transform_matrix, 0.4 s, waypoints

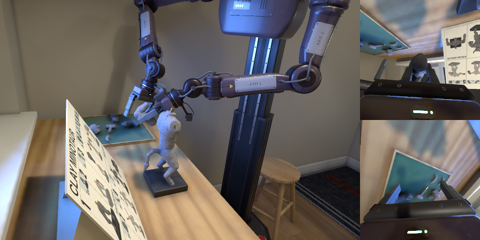R 335 -352 110, 34 -16 -93, 94 6 33, 107. L 441 -207 162, 59 -57 -57, 75 65 13, 32. Base. Camera 1006 368 474, -76 -55 -36, -61 79 8
right matrix: 0.003 0.941 0.339 0.335 0.985 0.056 -0.165 -0.352 -0.174 0.334 -0.926 0.110; gripper: 0.107
left matrix: -0.298 0.754 0.586 0.441 0.507 0.645 -0.572 -0.207 -0.809 0.126 -0.574 0.162; gripper: 0.032
base: 0.000 0.000 0.000

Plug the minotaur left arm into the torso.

right matrix: -0.036 0.957 0.286 0.310 0.886 0.163 -0.434 -0.380 -0.462 0.238 -0.854 0.089
left matrix: -0.113 0.783 0.612 0.442 0.708 0.495 -0.503 -0.199 -0.697 0.377 -0.610 0.168; gripper: 0.000
